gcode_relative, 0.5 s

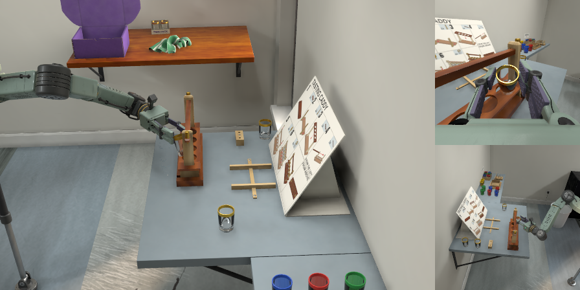R 860 -132 144, 64 -76 -8, -76 -65 -2, 44. Base. Camera 970 -1627 942, 1 87 -49, 100 -3 -2

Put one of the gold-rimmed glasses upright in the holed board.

G91 G1 X19.1 Y-6.9 Z-11.5 A6.5 B7.6 C0.3 S39.7
